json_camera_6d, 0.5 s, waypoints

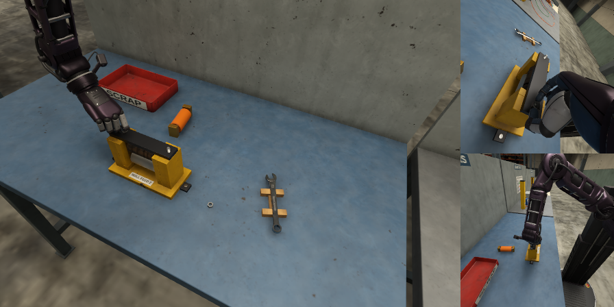R -278 -56 656, -5 68 73, 80 46 -38, 8, tips 15 24 90, 15 52 91, 6 38 53, -8 34 48, -18 35 43. Base. Camera 573, 5 -69 -72
{"arm": {"position": [-0.278, -0.056, 0.656], "rotation": [0.596, -0.568, 0.567, 0.801, 0.464, -0.378], "gripper": 0.008, "thumb": [0.015, 0.024, 0.090], "index": [0.015, 0.052, 0.091], "middle": [0.006, 0.038, 0.053], "ring": [-0.008, 0.034, 0.048], "little": [-0.018, 0.035, 0.043]}, "base": [0.000, 0.000, 0.000]}

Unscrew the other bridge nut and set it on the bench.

{"arm": {"position": [-0.280, -0.057, 0.658], "rotation": [0.981, 0.173, -0.092, -0.189, 0.710, -0.678], "gripper": 0.008, "thumb": [0.015, 0.024, 0.090], "index": [0.015, 0.053, 0.091], "middle": [0.005, 0.037, 0.060], "ring": [-0.008, 0.034, 0.054], "little": [-0.018, 0.034, 0.048]}, "base": [0.000, 0.000, 0.000]}
